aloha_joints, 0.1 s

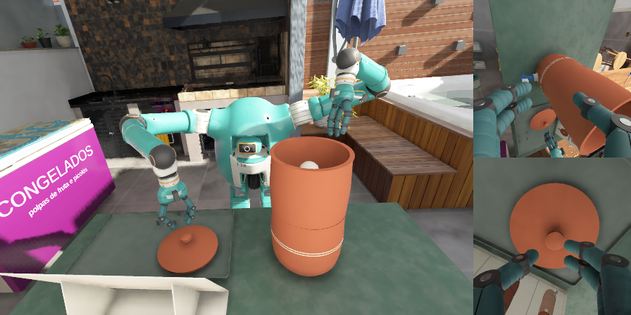R joints 105 67 -86 92 102 -80 -80, 530 -230 129, 5 3 -100, -60 80 0, 32, tips 0 -26 146, 12 23 147, -12 23 147. L joints 128 110 -72 126 116 -87 -129, 365 300 356, 45 -17 -88, 90 8 44, 53, tips 0 36 146, 12 -35 147, -12 -34 146. Torso joints 463. Base. Camera 1105 41 639, -89 -10 -44, -7 99 -8
[2.233, 1.913, -1.254, 2.192, 2.030, -1.519, -2.244, 0.42, 0.000, 0.036, 0.146, 0.012, -0.035, 0.147, -0.012, -0.034, 0.146, 1.828, 1.164, -1.494, 1.606, 1.787, -1.403, -1.399, 0.26, 0.000, -0.026, 0.146, 0.012, 0.023, 0.147, -0.012, 0.023, 0.147, 0.463, 0.000, 0.000, 0.000]

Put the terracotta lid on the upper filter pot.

[2.233, 1.913, -1.254, 2.192, 2.030, -1.519, -2.244, 0.42, 0.000, 0.035, 0.146, 0.012, -0.035, 0.147, -0.012, -0.034, 0.146, 1.821, 1.160, -1.495, 1.608, 1.781, -1.395, -1.395, 0.40, 0.000, -0.035, 0.146, 0.012, 0.033, 0.147, -0.012, 0.033, 0.147, 0.463, 0.000, 0.000, 0.000]
